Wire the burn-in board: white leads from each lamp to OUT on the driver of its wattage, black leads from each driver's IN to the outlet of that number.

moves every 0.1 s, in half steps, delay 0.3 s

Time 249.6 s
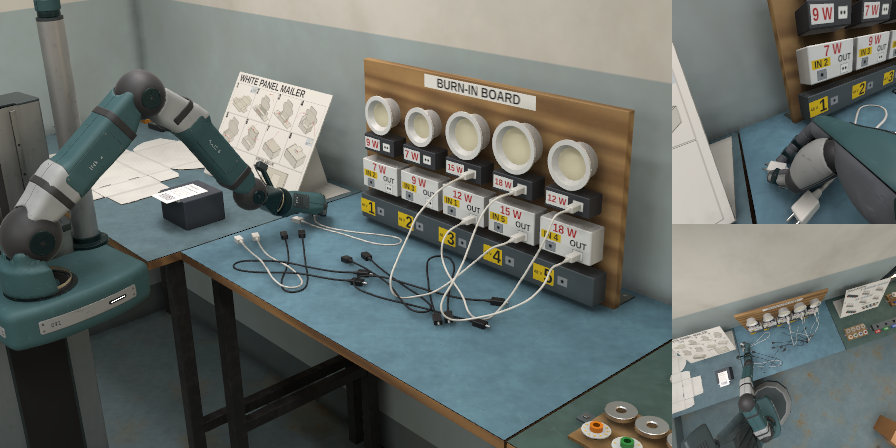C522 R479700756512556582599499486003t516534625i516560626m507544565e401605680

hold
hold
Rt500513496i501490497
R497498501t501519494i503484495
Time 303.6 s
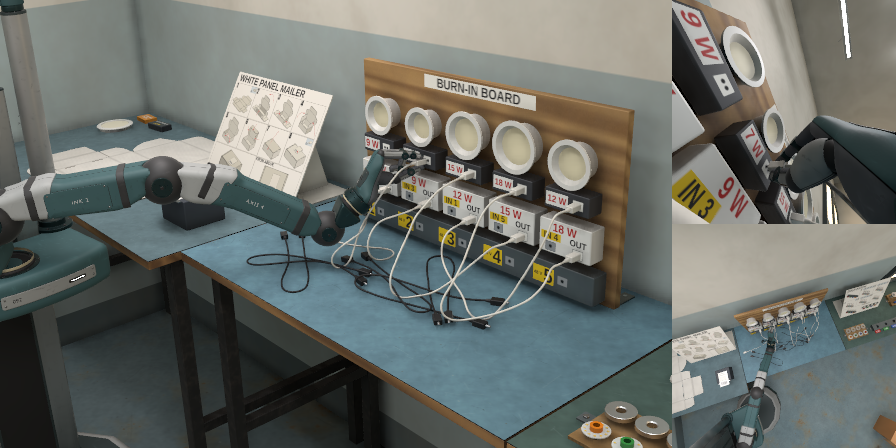C522 R537652698599495514496400499000t515537624i516557626m507545563e407648676

R511512517
R510512519
R510512519
R511512517
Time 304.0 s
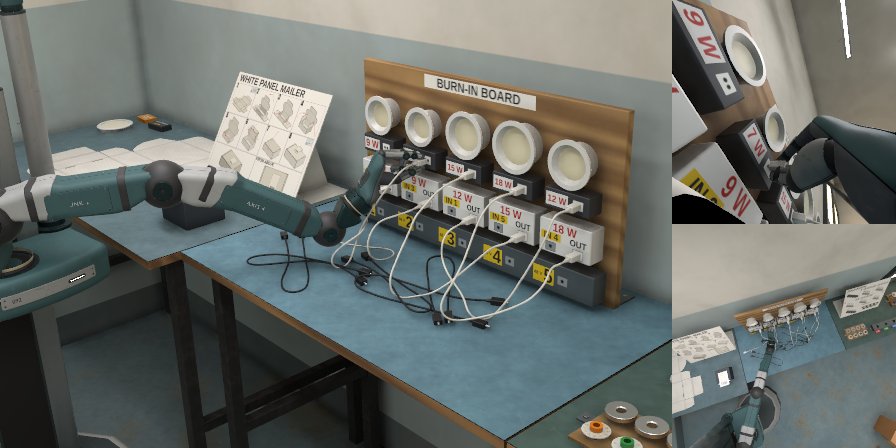C522 R538653698599495514495400498000t514538624i516558626m507545563e407650676

R513512518
hold
R509512516499498504500
hold
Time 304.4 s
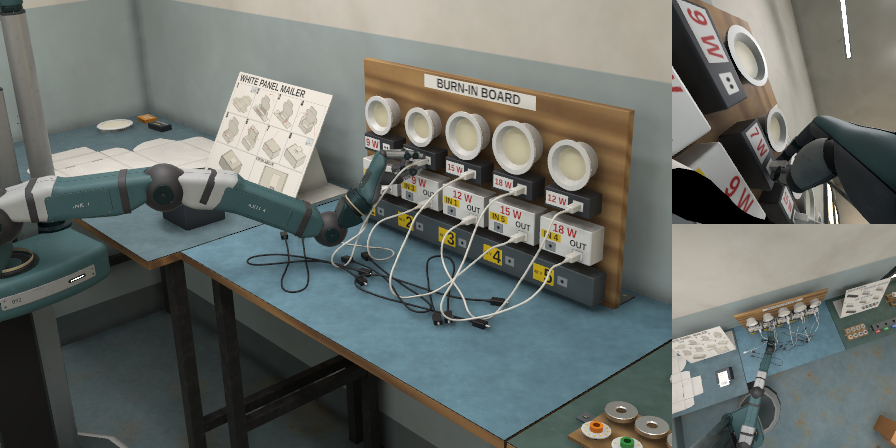C522 R539653699599495515495400498000t514539624i516559626m507545563e407652677

hold
hold
hold
hold
hold
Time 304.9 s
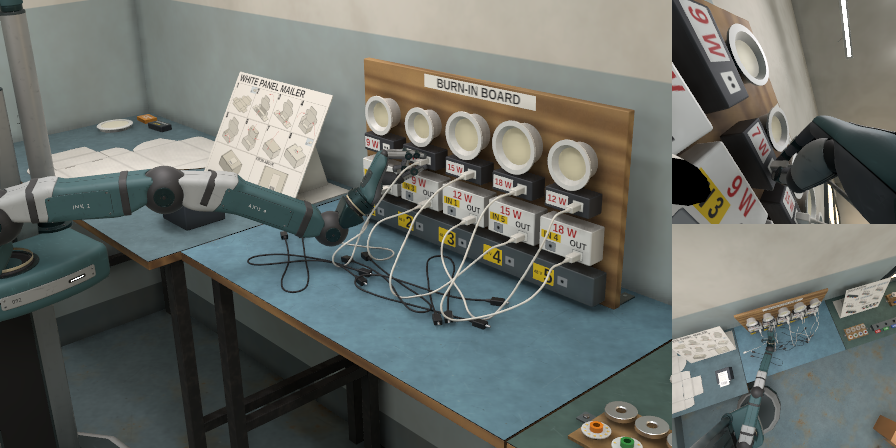C522 R539653699599495515495400498000t513539624i516559626m507545563e407653677

hold
R504506508t503515494i503481493
R499500502499500502500t501500500i500499500
R500500500499500502500t500498500i500502500
R499500502t500496500i500504500
R491500495t501490500i500509499m500500502
R484498486500502500500t502489500i500508498m500501504
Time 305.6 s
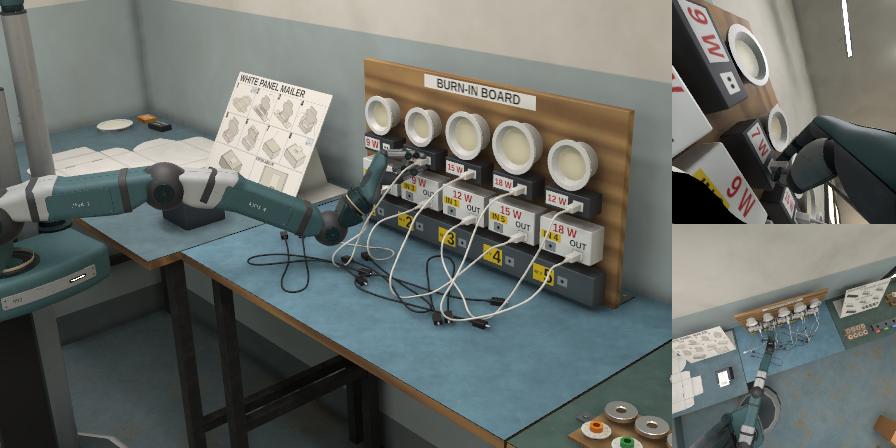C522 R539653699599496515496400498000t513537624i515560627m507545563e407651677

R478496479t502493500i500504499m500500505
R479496482501502503500m500497506
R484496486508494514500i500498500m500497505
R490494488519486524500m500499504
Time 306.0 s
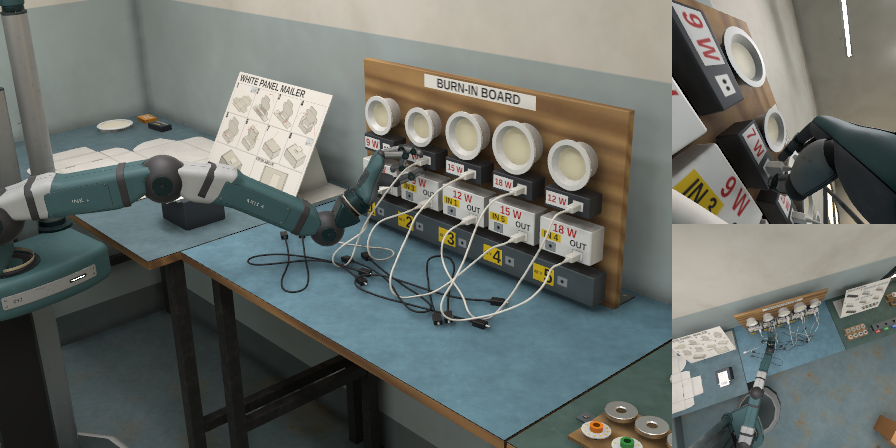C522 R537653698599496515496400498012t513529624i515567626m507545565e407647676

R495494492528482534500t501500501m500501503
R500494496532480540500m500500502
R501494496533482542500m500501502
R501494496535484543500
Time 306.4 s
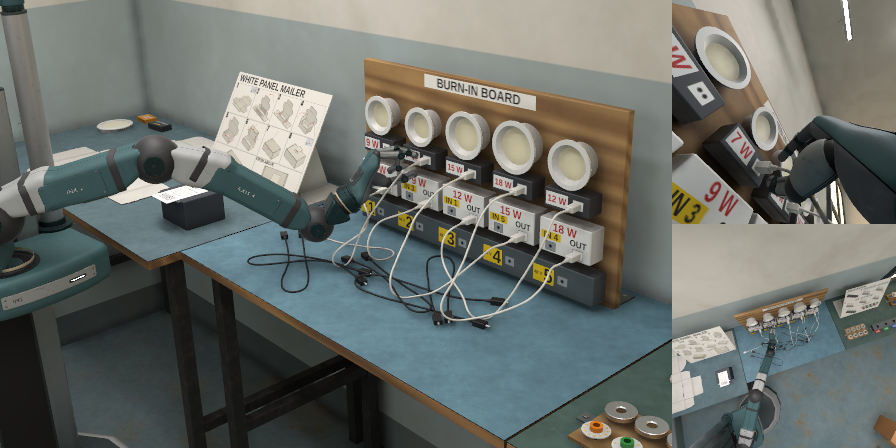C522 R534652695598506520508401490013t514527624i515567625m507543572e405636675

R501496496538488542500
R501496496538490542500
R502496494538494542500
R502496494538496542500
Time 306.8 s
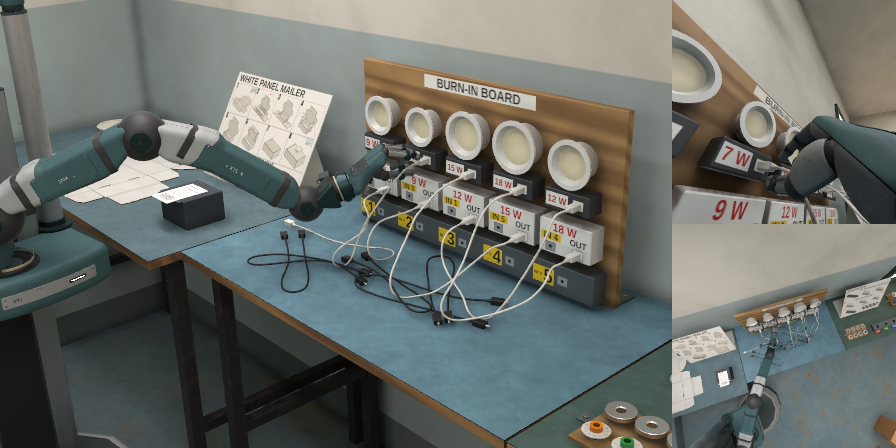C522 R534652695589527536539413469014t515527625i516567625m507544574e400623673

R502498494538498542500
R502498494540502542500
R502496494540504541500
R502498494539506540500
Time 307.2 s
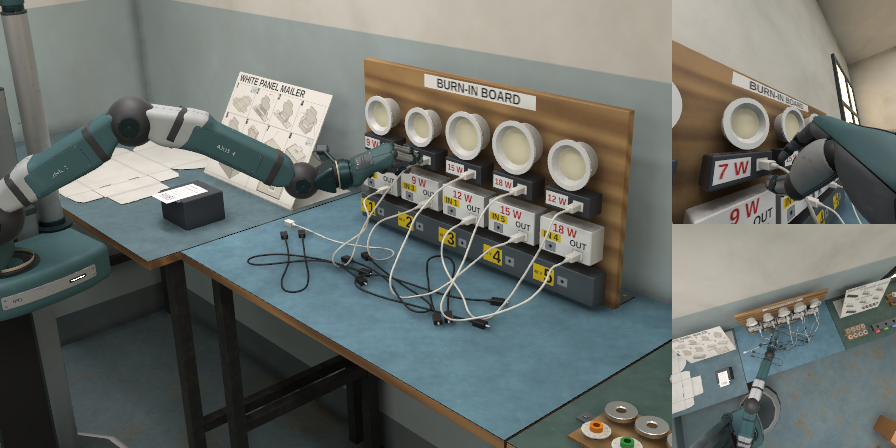C522 R534652695577540549563439451014t515527625i515567625m507544574e396616672

R502498494538508542500
R502498494538512542500
R501498496536514541500
R501500496534516540500
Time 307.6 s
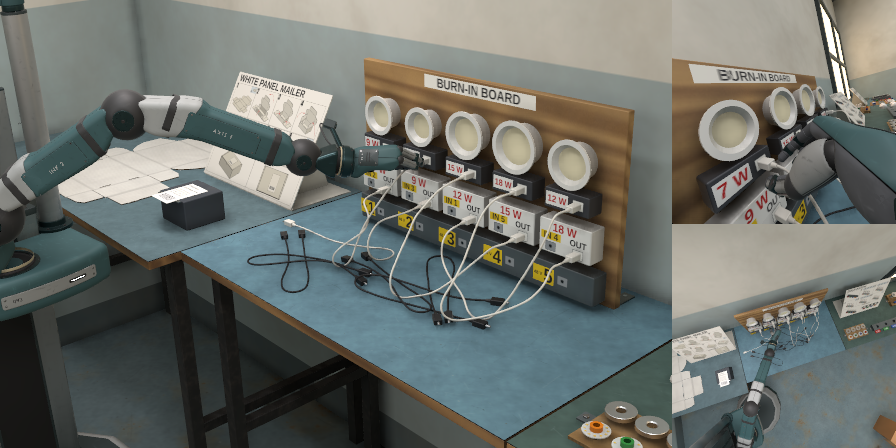C522 R534653695566545560574476437014t515527625i515567625m507544574e394612672

R501500496534520540500
R501500496533520538500
R501500498519514524500
hold
